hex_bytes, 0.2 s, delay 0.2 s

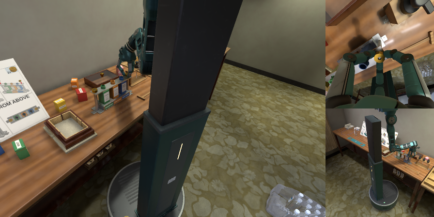R -153 497 956, -1 100 1, 100 1 -8, 22, tips 0 -21 152, 17 10 152, -16 9 152. Base. Camera 634, 7 61 79, 99 -12 0

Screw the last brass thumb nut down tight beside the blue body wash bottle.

7F78017FF7F67F5C38F318007E580182681980D7DB81980C800800800
